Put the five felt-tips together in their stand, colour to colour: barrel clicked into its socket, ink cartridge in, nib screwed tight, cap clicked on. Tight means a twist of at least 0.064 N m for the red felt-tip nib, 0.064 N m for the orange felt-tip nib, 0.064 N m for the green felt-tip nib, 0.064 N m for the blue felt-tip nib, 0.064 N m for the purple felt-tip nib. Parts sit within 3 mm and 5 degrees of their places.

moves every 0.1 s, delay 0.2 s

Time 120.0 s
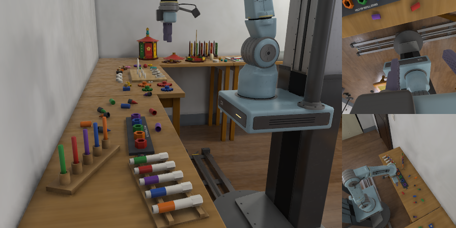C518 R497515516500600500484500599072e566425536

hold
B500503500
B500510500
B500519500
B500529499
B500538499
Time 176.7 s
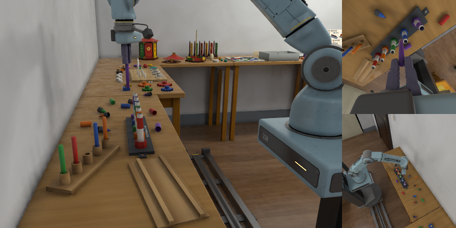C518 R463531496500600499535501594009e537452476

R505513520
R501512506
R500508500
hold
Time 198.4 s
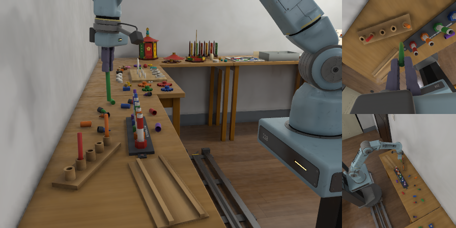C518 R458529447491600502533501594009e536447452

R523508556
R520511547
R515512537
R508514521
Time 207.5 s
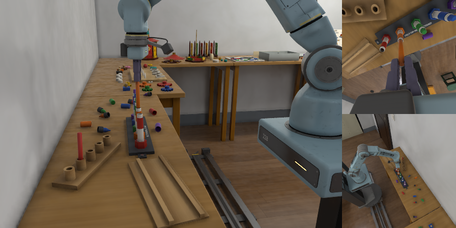C518 R474539464498600501509500600009e543443464

R500508500
R500509500
R500508500
hold
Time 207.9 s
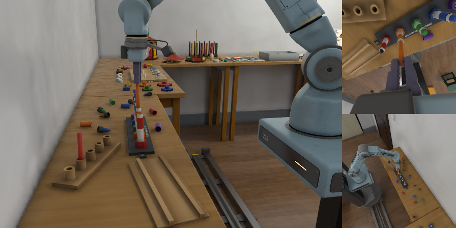C518 R474541464498600501509499600009e542444464

hold
hold
R500511500
R500517500
R500524500
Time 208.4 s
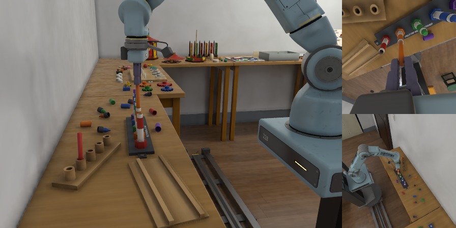C518 R474542464498600501509499600009e542444464

R500528501
R500530501
R500530500
R501528500
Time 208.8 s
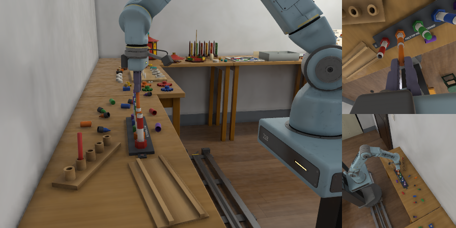C518 R474548464498600501509499600009e539447464

R501526500
R501522500
R500519500
hold
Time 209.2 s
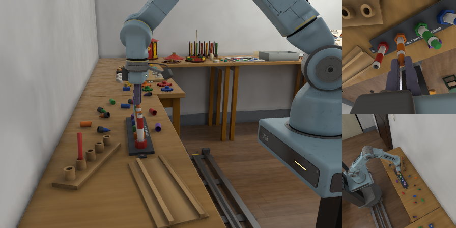C518 R474558464497600501509499600009e534451465

hold
hold
R501506500
R501502501500500499511
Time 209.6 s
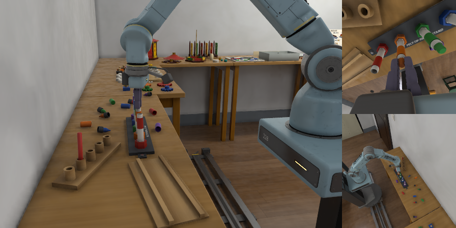C518 R474559464497600501509499600009e533452465

R501501501
hold
R500501500
R500499500
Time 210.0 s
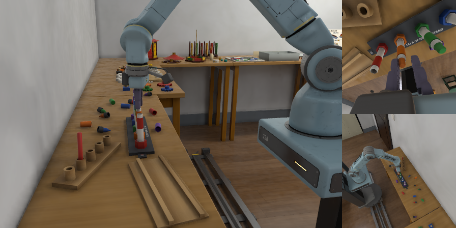C518 R474560464498600501509499600021e534451465

R500494498
R499487496
R495483490
R490484483500499501500
R482488470500496501500
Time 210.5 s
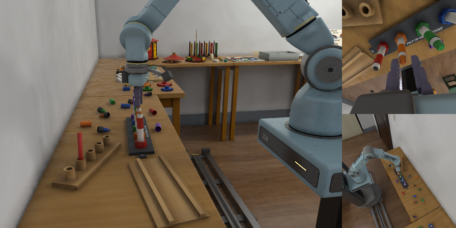C518 R474557463498600501509499600021e535450464

R474493458500493502500
R470497451500492502500
R469499449500491502500e480517480
R468500448499491502500
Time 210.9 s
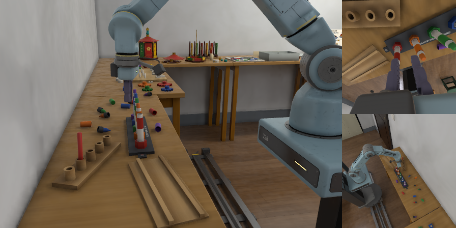C518 R467551451496600501503499600021e533451458

R469502449499492503500
R471504452499492503500
R475506458500493502500
R482508471500496501500
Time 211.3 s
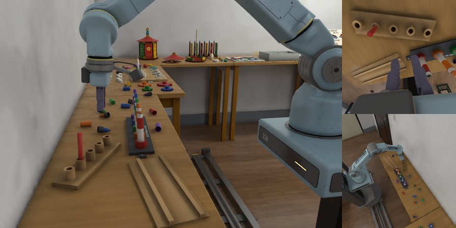C518 R452551428493600500490500600021e523459448

R491509484
R496506495
hold
hold
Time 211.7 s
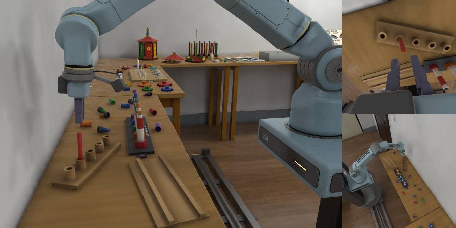C518 R444555415492600499483500599021e517468440

hold
hold
hold
R499508501497500501500
R499517502495499502500
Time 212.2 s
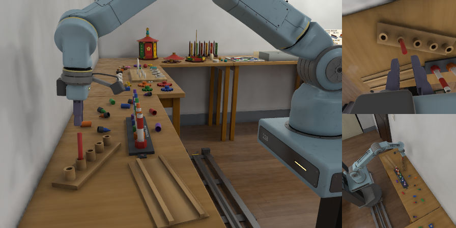C518 R444555415492600499483500599021e517468440

R499520503494499502500
R499517503495500502500
R499511502496500501500
R500505501
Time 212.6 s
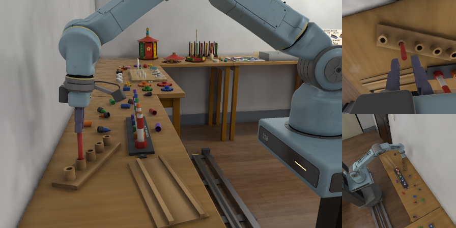C518 R444561415489599493482505598021e516470444

hold
hold
R500500500500500500479
hold
